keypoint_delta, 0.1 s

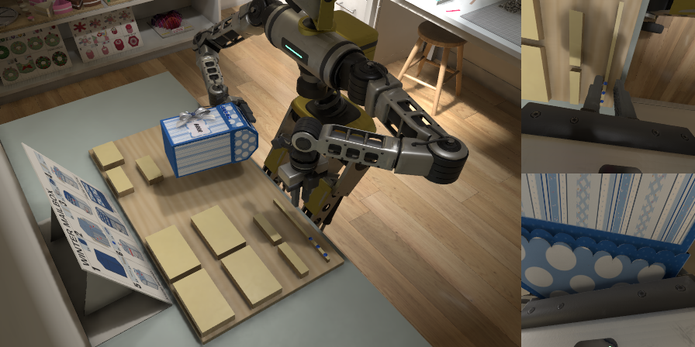R -33 878 1052, 39 -1 -92, -36 92 -16, 105. L 112 885 821, 1 100 1, 86 -1 51, 19. Base. Camera 1018, 1 70 72, 100 -2 0

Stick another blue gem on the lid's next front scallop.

R500500500487532494512468505 L522542473500500498501500496 B500500500
